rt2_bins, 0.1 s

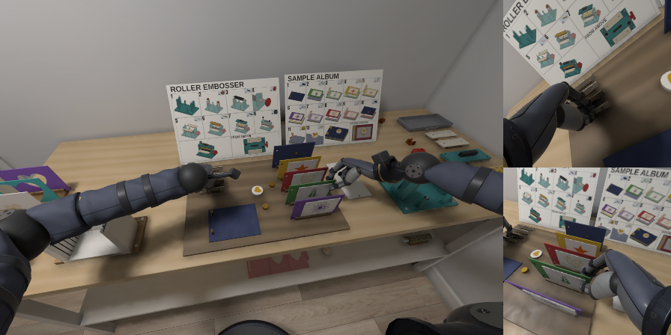R 477 -328 92, 0 53 -85, 100 0 -1, 3, tips 15 37 125, 24 54 125, 6 56 125, -10 40 66, -21 39 60. L 579 52 31, 7 0 -100, -100 2 -7, 1, tips 15 -39 125, 24 -55 125, 6 -55 125, -10 -40 66, -21 -39 60. Base. Head -10 46. Camera 130 -14 574, 69 -12 -72, -17 -98 0

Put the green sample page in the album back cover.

0 128 128 128 128 128 128 255 128 128 128 128 128 128 128 128 128 128 128 128 128 128 128 128 128 130 128 128 128 255 128 127 128 128 128 128 128 127 128 128 128 128 128 128 128 128 128 128 128 128
